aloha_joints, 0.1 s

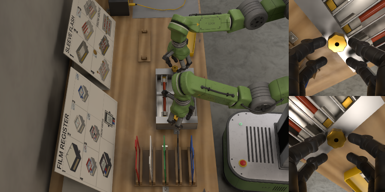R joints -21 5 70 28 133 129 -167, 543 -20 78, 0 0 -100, 78 -63 0, 33, tips 19 -24 146, 18 25 146, -18 24 147, -18 -24 147. L joints 7 2 45 73 104 165 155, 518 251 77, 1 0 -100, -53 -85 -1, 33, tips 19 24 146, 18 -25 146, -18 -24 147, -18 24 147. Torso joints 745. Base. Camera 540 963 1349, 9 -54 -84, -99 -9 -4
[0.120, 0.031, 0.779, 1.268, 1.824, 2.883, 2.711, 0.26, 0.019, 0.024, 0.146, 0.018, -0.025, 0.146, -0.018, -0.024, 0.147, -0.018, 0.024, 0.147, -0.367, 0.090, 1.224, 0.487, 2.327, 2.256, -2.910, 0.26, 0.019, -0.024, 0.146, 0.018, 0.025, 0.146, -0.018, 0.024, 0.147, -0.018, -0.024, 0.147, 0.745, 0.000, 0.000, 0.000]

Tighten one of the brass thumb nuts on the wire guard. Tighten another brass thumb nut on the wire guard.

[0.124, 0.027, 0.802, 1.238, 1.830, 2.880, 2.703, 0.14, 0.019, 0.015, 0.146, 0.018, -0.015, 0.146, -0.018, -0.019, 0.147, -0.018, 0.019, 0.147, -0.369, 0.088, 1.226, 0.490, 2.324, 2.260, -2.902, 0.17, 0.019, -0.020, 0.146, 0.018, 0.015, 0.146, -0.018, 0.019, 0.147, -0.018, -0.019, 0.147, 0.745, 0.000, 0.000, 0.000]
